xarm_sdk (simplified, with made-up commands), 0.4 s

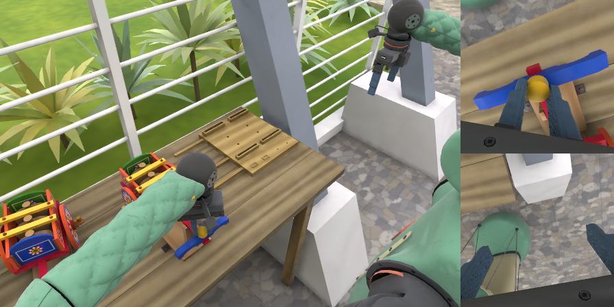R 450 -439 301, 0 0 -100, 0 -100 0, 110. L 519 241 118, 0 0 -100, 56 83 0, 24. Base. Camera 103 526 833, 54 -50 -67, -68 -73 0
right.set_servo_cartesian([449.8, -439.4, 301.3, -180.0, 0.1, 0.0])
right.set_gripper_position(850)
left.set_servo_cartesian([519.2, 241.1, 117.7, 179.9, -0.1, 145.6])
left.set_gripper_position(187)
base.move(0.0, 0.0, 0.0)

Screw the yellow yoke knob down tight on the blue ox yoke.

right.set_servo_cartesian([449.9, -439.1, 301.6, -180.0, 0.1, 0.0])
left.set_servo_cartesian([518.7, 240.6, 117.6, 179.8, -0.1, 143.9])
left.set_gripper_position(294)
